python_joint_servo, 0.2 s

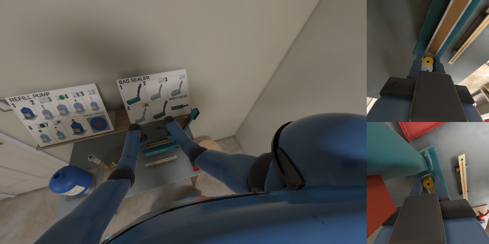R joints -12 27 56 0 -83 118, 578 -110 109, 0 0 -100, -96 28 0, 33. L joints -13 31 49 0 -81 -66, 593 100 110, 0 0 -100, -98 -19 0, 30. Torso joints 830. Base. Camera 100 -26 968, 56 -21 -80, -35 -94 0
right.servo_j([-0.209, 0.471, 0.978, -0.001, -1.445, 2.062])
right.gripper.move(0.033)
left.servo_j([-0.222, 0.545, 0.859, -0.001, -1.407, -1.155])
left.gripper.move(0.030)
torso.move(0.830)
base.move(0.000, 0.000, 0.000)

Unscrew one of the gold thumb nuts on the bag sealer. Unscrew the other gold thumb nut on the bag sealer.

right.servo_j([-0.209, 0.473, 0.974, 0.000, -1.444, 2.059])
right.gripper.move(0.018)
left.servo_j([-0.222, 0.547, 0.855, -0.001, -1.406, -1.153])
left.gripper.move(0.017)
